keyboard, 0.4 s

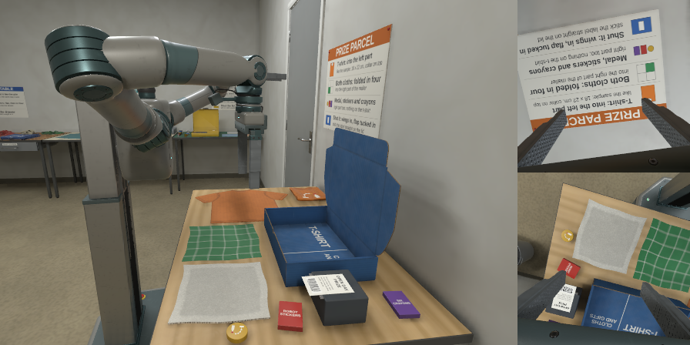R -26 202 718, -1 100 0, -25 -1 97, 128. L 106 -85 1409, 100 4 8, -8 0 100, 128. Base. Camera 1302, 0 26 97, 100 -1 0

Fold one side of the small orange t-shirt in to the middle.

R> a4 r2 w2 L> a5 r2 w2 B -61 61 -3.5
